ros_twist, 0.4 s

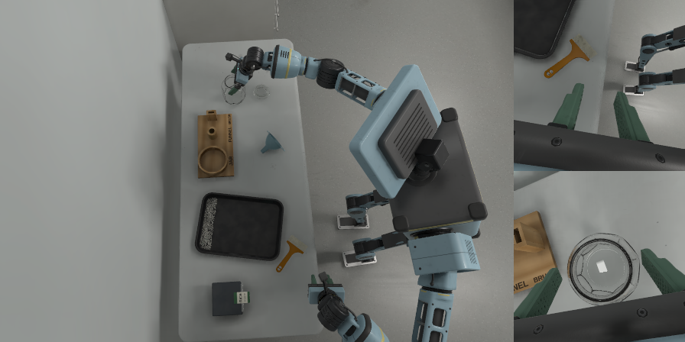R 658 -618 121, 48 -10 -87, -18 -98 1, 103. L 401 269 205, -3 -55 -83, -100 8 -2, 40. Base. Camera 617 352 1562, -2 -35 -94, -100 9 -1

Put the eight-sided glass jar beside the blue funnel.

right_twist: {linear: {x: 0.001, y: 0.000, z: 0.000}, angular: {x: 0.00, y: 0.00, z: 0.00}}
right_gripper: {position: 0.061}
left_twist: {linear: {x: 0.000, y: 0.000, z: 0.000}, angular: {x: 0.00, y: 0.00, z: 0.00}}
left_gripper: {position: 0.040}
cmd_vel: {linear: {x: 0.000, y: 0.000}, angular: {z: 0.000}}
